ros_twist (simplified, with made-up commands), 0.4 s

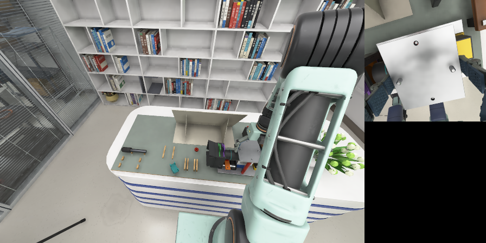R 428 -159 166, 0 0 -100, 0 -100 0, 119. Base. Camera 1 144 787, 69 7 -72, 11 -99 0

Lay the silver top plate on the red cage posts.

twist: {linear: {x: 0.000, y: 0.000, z: -0.025}, angular: {x: 0.00, y: 0.00, z: 0.00}}
gripper: {position: 0.108}
cmd_vel: {linear: {x: 0.000, y: 0.000}, angular: {z: 0.000}}
